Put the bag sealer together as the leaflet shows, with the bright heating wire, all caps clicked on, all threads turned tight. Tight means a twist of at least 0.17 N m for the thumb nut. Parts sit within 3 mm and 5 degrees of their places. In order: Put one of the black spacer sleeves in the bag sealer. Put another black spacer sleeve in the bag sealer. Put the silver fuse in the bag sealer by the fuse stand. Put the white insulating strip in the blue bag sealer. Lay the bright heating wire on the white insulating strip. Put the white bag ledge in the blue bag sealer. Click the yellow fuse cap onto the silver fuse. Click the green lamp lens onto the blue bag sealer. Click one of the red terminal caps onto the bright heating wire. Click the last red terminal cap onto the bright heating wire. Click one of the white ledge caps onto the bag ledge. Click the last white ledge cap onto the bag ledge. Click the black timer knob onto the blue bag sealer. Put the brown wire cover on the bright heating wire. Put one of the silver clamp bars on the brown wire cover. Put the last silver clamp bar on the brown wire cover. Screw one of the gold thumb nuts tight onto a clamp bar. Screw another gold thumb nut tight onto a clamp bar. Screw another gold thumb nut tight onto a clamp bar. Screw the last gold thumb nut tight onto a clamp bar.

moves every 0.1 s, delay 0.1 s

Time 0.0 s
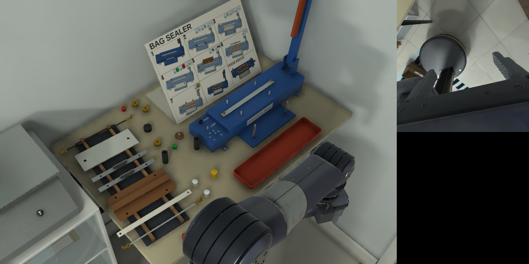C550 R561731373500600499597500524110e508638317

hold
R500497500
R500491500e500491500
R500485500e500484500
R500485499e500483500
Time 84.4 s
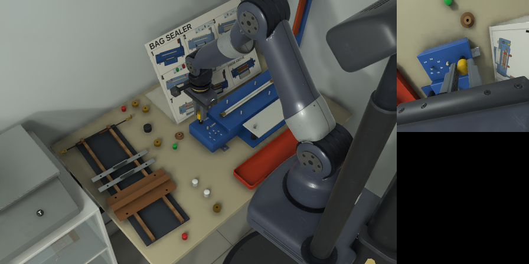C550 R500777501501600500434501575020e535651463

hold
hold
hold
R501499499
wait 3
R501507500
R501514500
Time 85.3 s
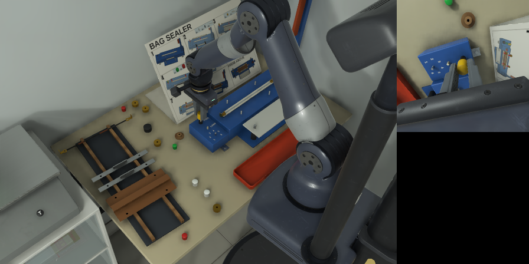C550 R500777501501600500434500575020e535652463

R501512500
R500505500
R501502500
R501502500
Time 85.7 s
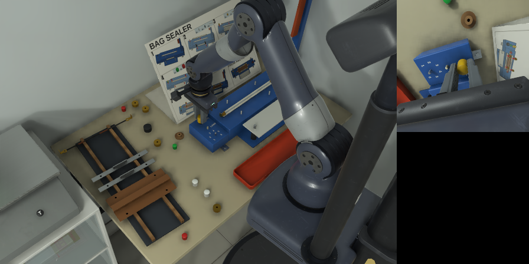C550 R500782501501600500434501575020e533654465

hold
hold
hold
R500504499
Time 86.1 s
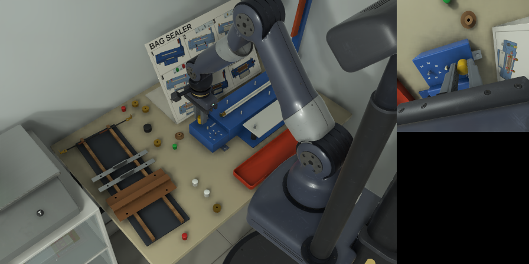C550 R500782501501600500434501575020e533654465

R501509499
R501511500
R501511499
hold
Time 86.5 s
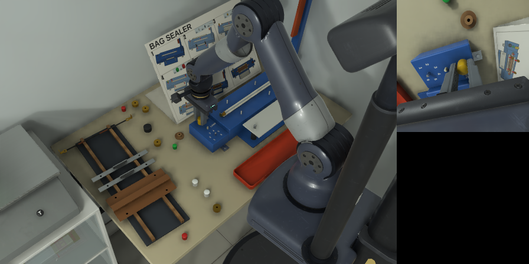C550 R500784501500600500434500575020e532655466

hold
R501505499
R501499499
R501497499
hold
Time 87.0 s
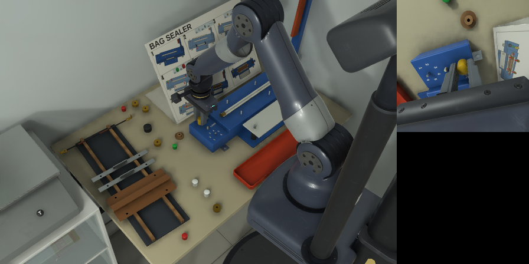C550 R500784501501600500434500575020e533655466

hold
R500497499500500500510
R500497499500500500506
hold
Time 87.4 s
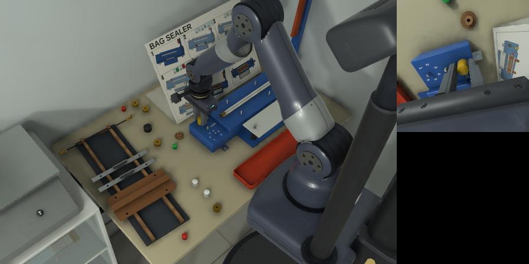C550 R500783501501600501434500575026e533654465

hold
R501493500
R500482498
R494479493500504500500
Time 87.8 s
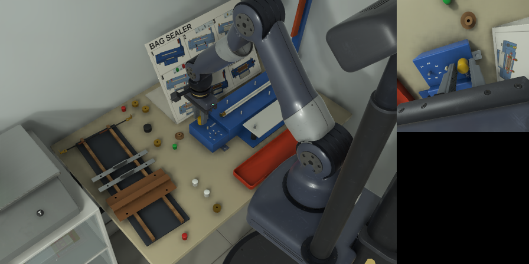C550 R500780501501600500434500575026e534652464

R484487486500510500500
R479497482500514500500
R480506482500516500500
R482511484500517500504
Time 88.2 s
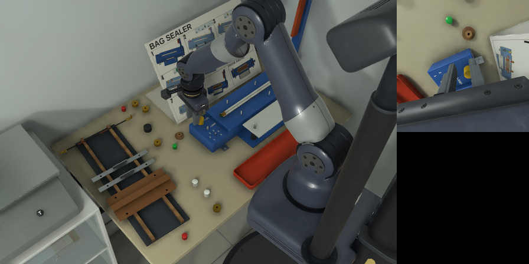C550 R492777494501600501449500586026e531652459

R483514485500517500500
R482515485500517501500
R481515484500517501500
R482514485500513500500
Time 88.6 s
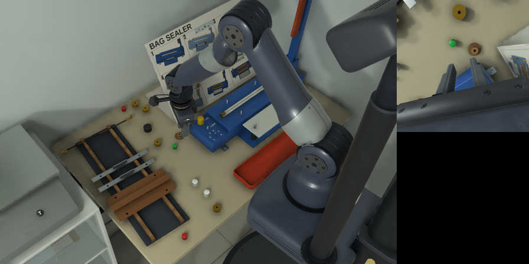C550 R483784487501600501473500596030e523657458

R484513486500507500500
R490510490500503501500
R496504496
hold
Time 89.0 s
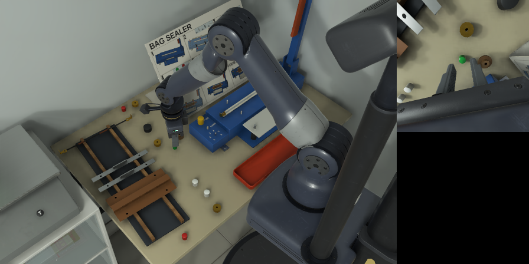C550 R478789483501600501480499598030e519660456

hold
hold
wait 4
R502507500
R502514500
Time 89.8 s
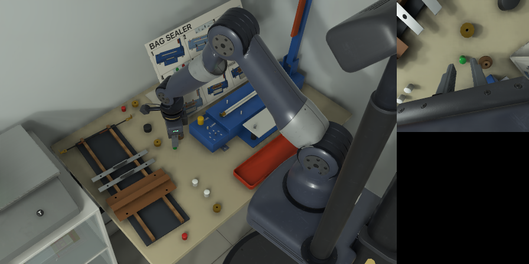C550 R478790483500600501480499598030e518661457

R501515500
R501512500
R501508500
R501504500
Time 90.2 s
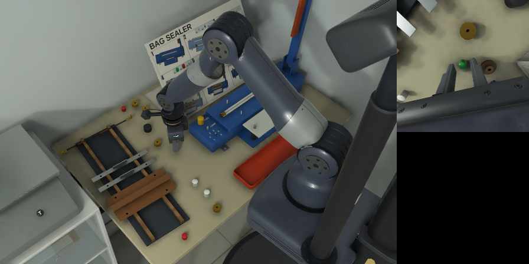C550 R478795483500600501480499598030e516664458

hold
hold
R501499500499500500470
hold
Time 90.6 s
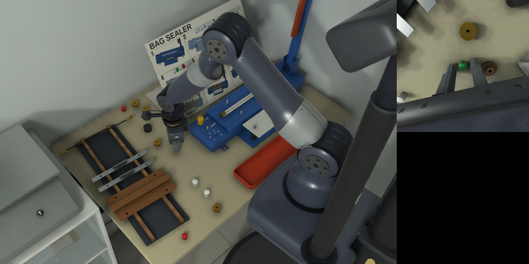C550 R478796483500600500480500598025e516665459

R501500500500500500500
hold
hold
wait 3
R503488499500501500500
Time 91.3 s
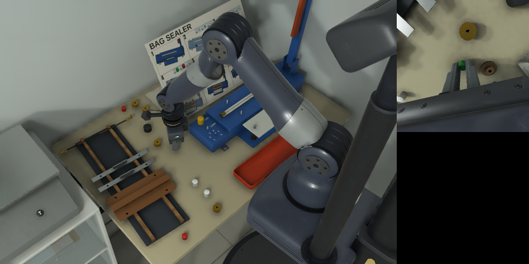C550 R478796483501600500480500598014e515665459

R508477499500502500500
R519473499500507500500
R528476499500513500500
R532480501500517500500
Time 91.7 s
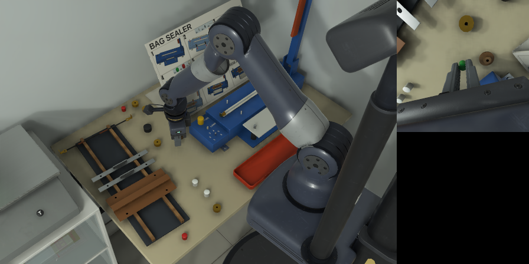C550 R484787483500600500488500599014e523656456

R531484503500517500500
R530485509500517500500
R528486515500517500500
R526488521500516499500
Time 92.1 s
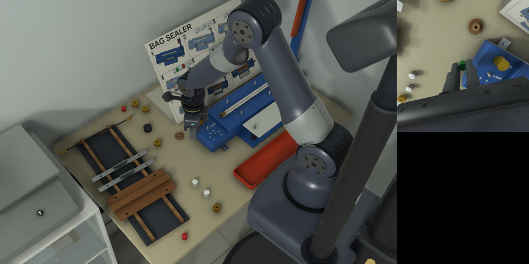C550 R497780485500600500514500599014e533649456

R525491524500515499500
R517501518500510500500
R510510511
R504509505500501500500
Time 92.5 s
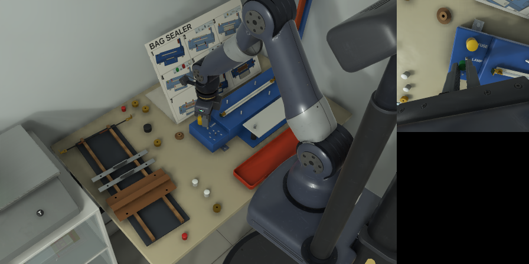C550 R506778494500600500532500595014e537649461

R502503501
hold
hold
hold
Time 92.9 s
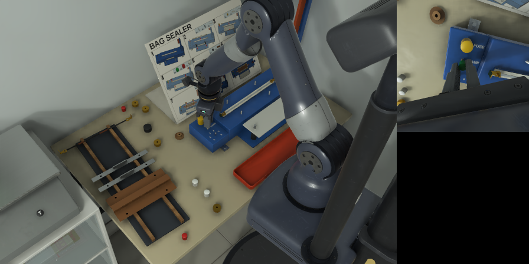C550 R506780494500600500532500595014e537649462

hold
hold
R500500500
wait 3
R501502500
R500505500
R500506500
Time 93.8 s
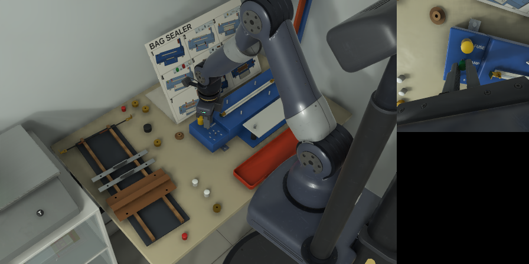C550 R506781494500600500532500595014e536650462

R501506500
R501508500
R501510499
R500510500
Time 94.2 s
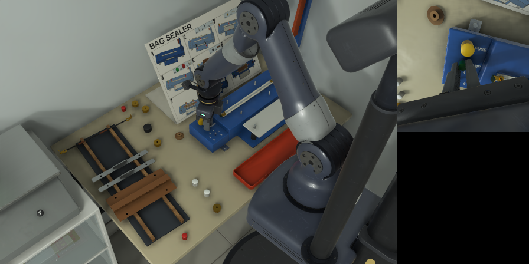C550 R506784494500600500532500595014e535652464

R500511500
hold
hold
R501504500
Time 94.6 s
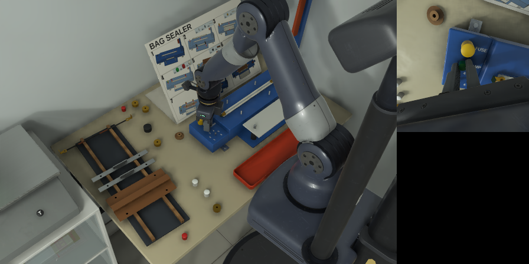C550 R506785494500600500532500595014e534652464

R501498500
R501497500
hold
hold
R500497500500500500510
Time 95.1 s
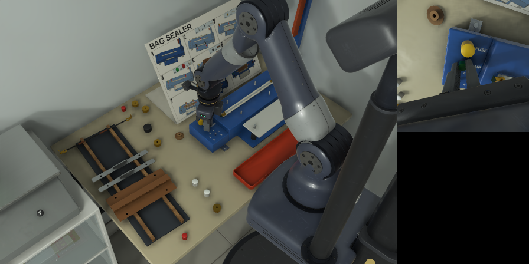C550 R506785494500600500532500595014e535652464

R500497500500500500506
hold
hold
R501492500
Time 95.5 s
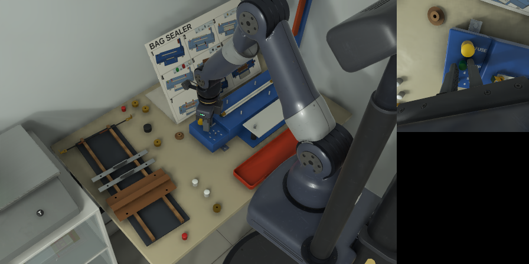C550 R506784494500600500532500595020e535652463

R500479500
R490471501501500500500
R473471503501500502500
R458480506501500504500
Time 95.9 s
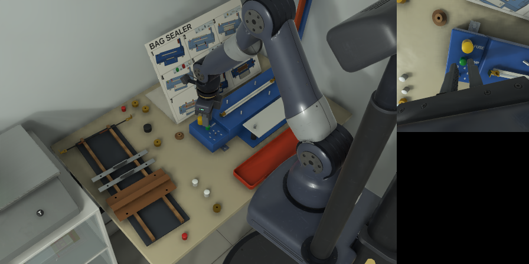C550 R503775495500600501532499595020e537647458

R450494507501500505500
R447506507502500506511
R446510508502500506500
R446510508502500507500
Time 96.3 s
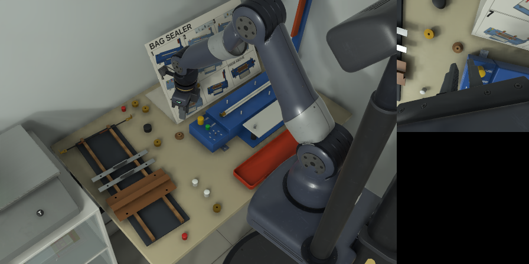C550 R481773498493600503532499595027e528654459

R446510508502500507500
R447510511503500507500
R448511516503500507500
R452511522502500507500
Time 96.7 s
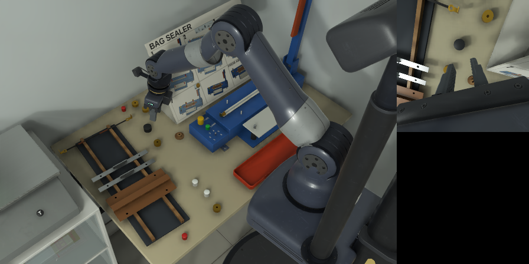C550 R457778503484598507532499595031e517666462

R456510530502500507500
R462510537502500506500
R468510541502500505500
R475511537501500504500
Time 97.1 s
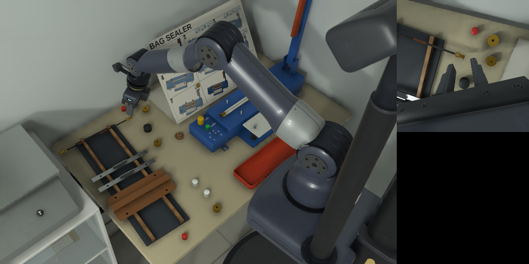C550 R438783517476597509532499595031e510683469

R484513527
R492511515
R497505506
hold
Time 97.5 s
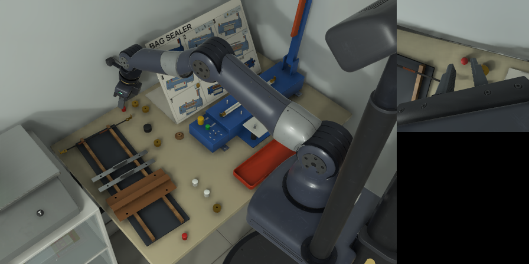C550 R431788527473596509532500595031e507695473

hold
hold
R501507500
R501515500
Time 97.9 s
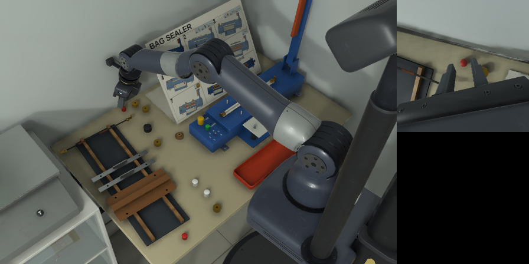C550 R432789527473596510532500595031e507695474

R501516500
R501511500
R501507500
R501504500
